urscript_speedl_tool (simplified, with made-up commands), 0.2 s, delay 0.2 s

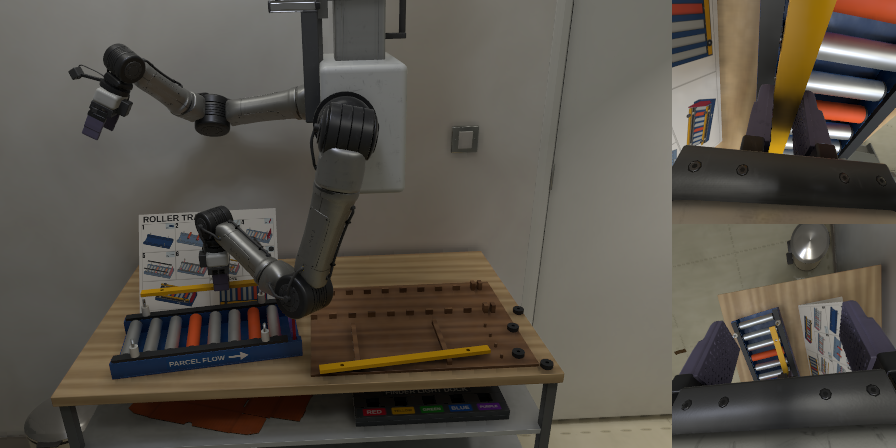R -590 270 1340, -50 87 -2, -3 0 100, 94. L -319 678 1279, 0 100 0, 15 0 -99, 21. Base. Camera 810, -1 37 93, 100 3 0

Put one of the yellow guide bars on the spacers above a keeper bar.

right: speedl(in_tool([0.000, 0.000, 0.000, 0.00, 0.00, 0.00]), a=5)
right: rq_move(0)
left: speedl(in_tool([-0.058, -0.020, 0.000, 0.00, 0.00, 0.00]), a=5)
left: rq_move(215)
set_base([0.000, 0.000, 0.00])
